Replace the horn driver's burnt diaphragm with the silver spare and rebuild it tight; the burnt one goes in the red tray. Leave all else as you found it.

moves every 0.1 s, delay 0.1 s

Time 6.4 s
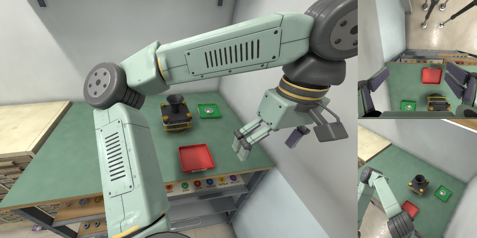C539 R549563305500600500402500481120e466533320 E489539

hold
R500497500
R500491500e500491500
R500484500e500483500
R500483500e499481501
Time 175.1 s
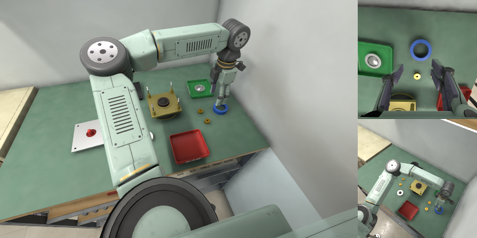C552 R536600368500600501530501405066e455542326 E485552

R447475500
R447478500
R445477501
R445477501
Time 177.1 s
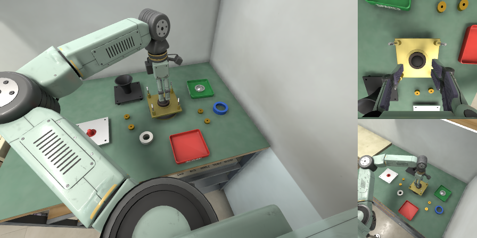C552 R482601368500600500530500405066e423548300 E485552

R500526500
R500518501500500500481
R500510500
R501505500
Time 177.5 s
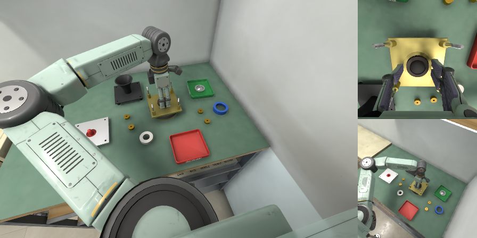C552 R482609368500600500530500405060e422552300 E485552

hold
hold
hold
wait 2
R500497500
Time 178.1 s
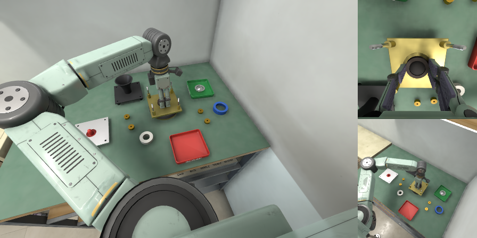C552 R482609368500600500530500405052e422552301 E485552

R500494500
R500488500
R500481499
R501468496
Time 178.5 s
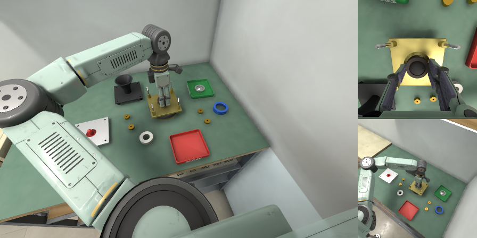C552 R482606368500600500530500405052e423551300 E485552

R504459491
R510460481
R516469471
R521482462
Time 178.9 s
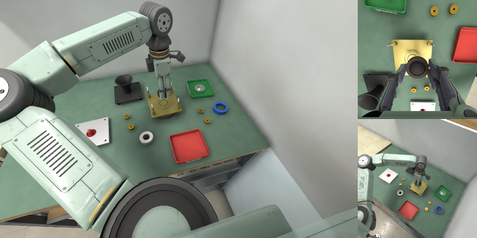C552 R486589361500600501530501405052e423542297 E485552

R524494457
R525501455
R524503455
R524504455
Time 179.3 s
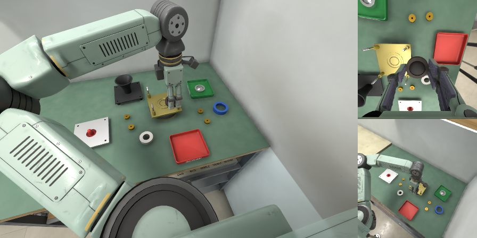C552 R496588343500600501530501405052e422538292 E485552

R525506455
R524508457
R523513458e499509507
R518521466e498522515
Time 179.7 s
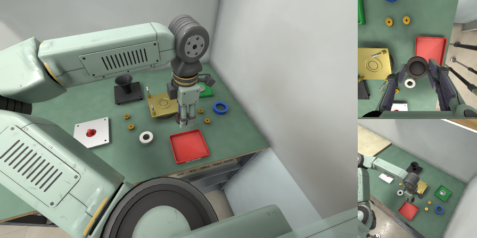C552 R504591327499600501530501405052e422536290 E485552

R513528476e499521514
R508527487
R503518495
R501508499
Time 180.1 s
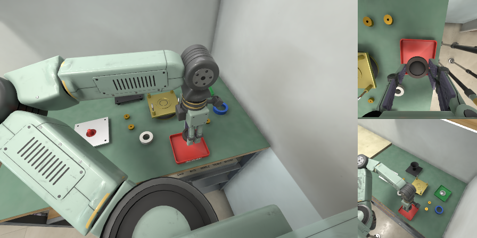C552 R509601318500600500530500405052e422543295 E485552

R500503500
hold
hold
R499511501
R498522501
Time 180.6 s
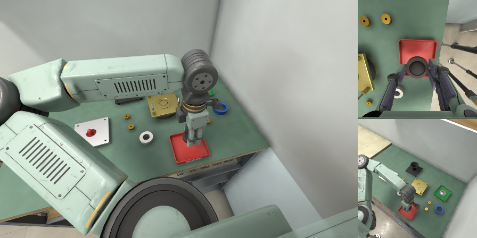C552 R509603318500600500530500405052e422544295 E485552

R499528500
R500527500
R500526500
R500523500
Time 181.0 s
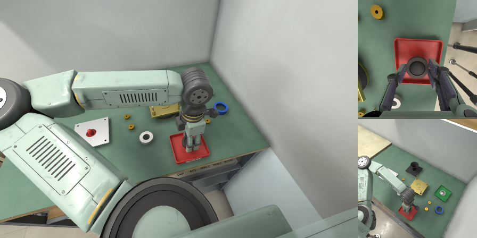C552 R509615318500600500530500405052e421548297 E485552

R500516500
R500510500500501500514
R500504500
hold
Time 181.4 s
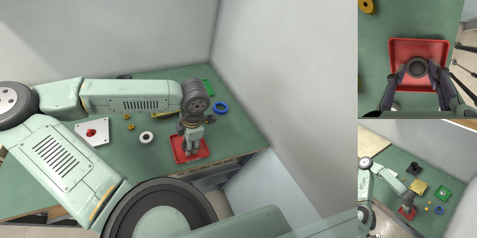C552 R509620318500600500529500404058e421550298 E485552

R500500500
hold
hold
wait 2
R500491500
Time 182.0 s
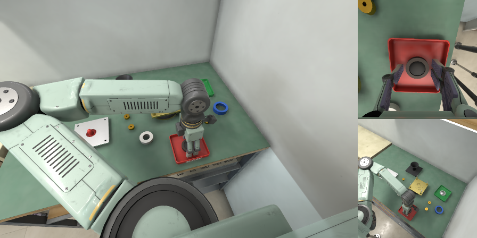C552 R509620318500600500529500404066e421550298 E485552

R501482503
R503472516
R507470531
R510475545
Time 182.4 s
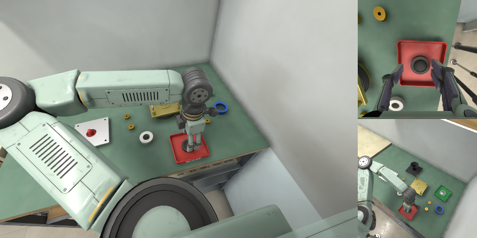C552 R510610325500600500529500404066e423546299 E485552

R512485552
R512490556
R513492556
R513493557
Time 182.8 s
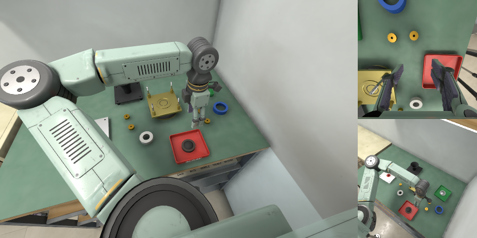C552 R515604346500600499529499404066e433545310 E485552

R512493557
R512493557
R512493556
R513493556
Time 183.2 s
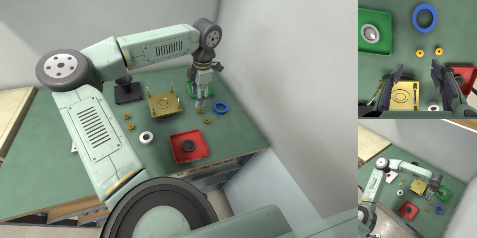C552 R521601370500600499529499404066e445546321 E485552

R513494556
R512495557
R512499556
R511509549
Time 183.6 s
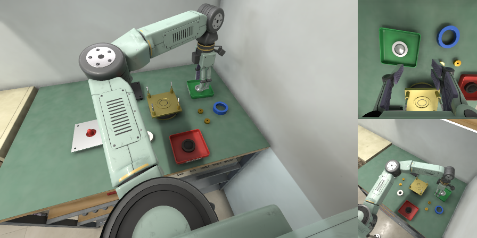C552 R525599390500600499529499404066e457547328 E485552

R508519539
R504522523
R501520509
R500515501
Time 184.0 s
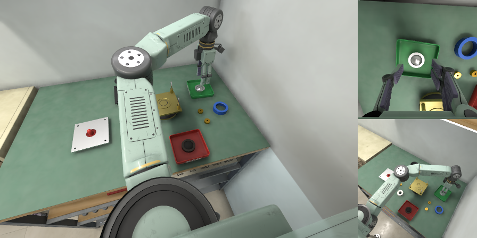C552 R528606403500600499529499404066e470552335 E485552

R500510500
hold
R499502500
hold
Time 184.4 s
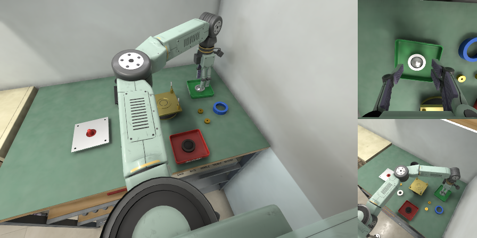C552 R528609403500600500529500404066e469554335 E485552

hold
R499514500
R498526501
R498527501500499500500
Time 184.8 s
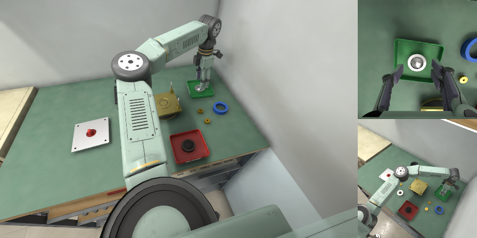C552 R528614403500600500529500404066e469556335 E485552

R499519501500499500482
R500510500
R500505500
hold
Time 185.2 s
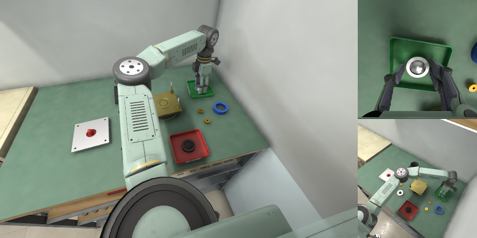C552 R527620403500600500530500405053e468559335 E485552

hold
hold
R500500500500500500494
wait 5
R500496500
R500492500
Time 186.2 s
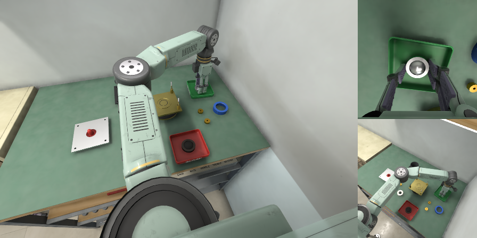C552 R527620403500600500530500405053e468558335 E485552

R500485500
R499479499
R494468495
R487459490
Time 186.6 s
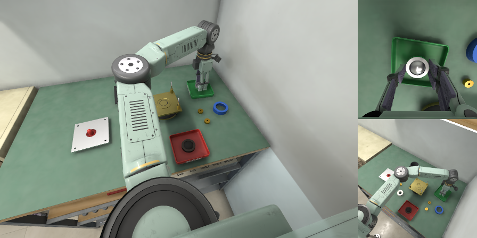C552 R527613403500600500530500405053e467554334 E485552

R478460483
R471466477
R466474473
R463477472
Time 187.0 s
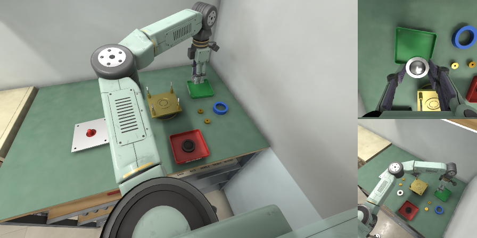C552 R517597395500600501530501405053e455546327 E485552

R463479471
R461479470
R462480471
R462481471
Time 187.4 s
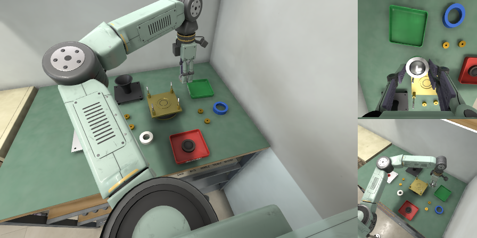C552 R502588384500600501530501405053e440541315 E485552

R462484470
R462489470
R468505476
R477521483
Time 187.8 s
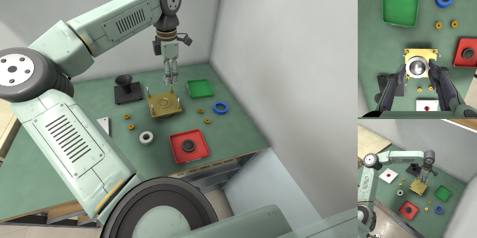C552 R486582372500600501530501405053e428540302 E485552

R488524491
R496517497
R500510500e497509501
R500508500
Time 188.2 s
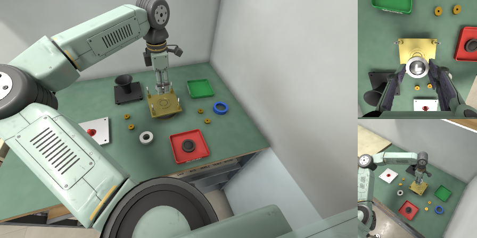C552 R482591368500600500530500405053e425544300 E485552

hold
hold
hold
R500511500
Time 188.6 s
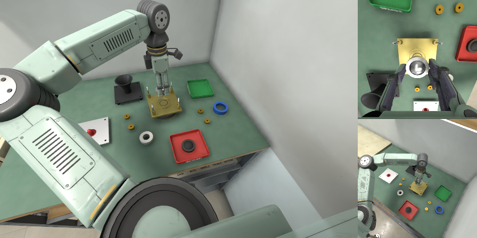C552 R482592368500600500530500405053e424545300 E485552

R500523500
R499529500
R499528501
R500524500
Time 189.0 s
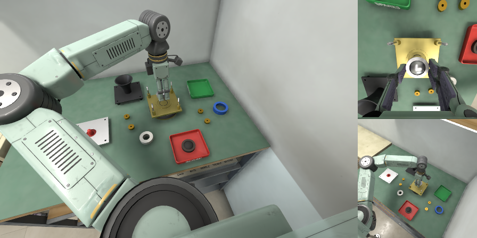C552 R482600368500600500530500405053e423548300 E485552

R501520500
R500512500
R500508500
R500505500
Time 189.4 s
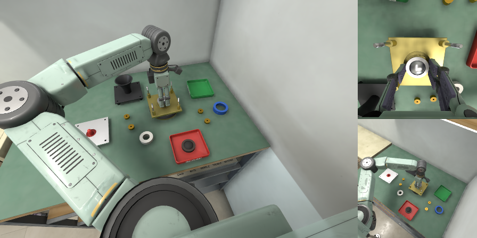C552 R482608368500600500530500405053e422552300 E485552

R500504500
R500502500
hold
hold
R500501500500501500513
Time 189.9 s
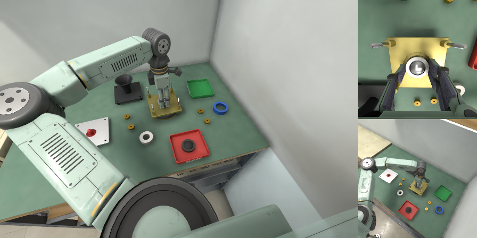C552 R482609368500600500530500405053e422553301 E485552

hold
hold
R500500500
hold
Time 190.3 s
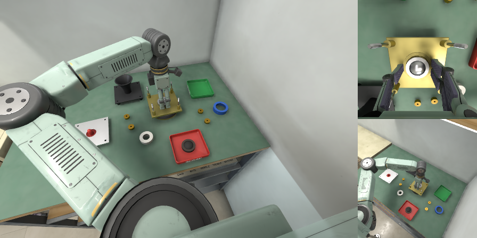C552 R482610368500600500530500404066e422553301 E485552

hold
R500495500
R500487500
R502473500500500500513
R506457500
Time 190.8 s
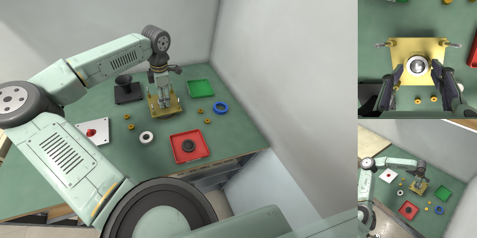C552 R482604368500600500530500404067e423550300 E485552

R518452500500500500516
R533460499
R546476500
R554490500
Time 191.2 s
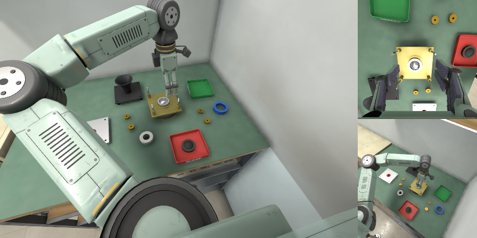C552 R494588368500600500530500404083e430541306 E485552

R558500500
R559504499
R558505499
R559504500
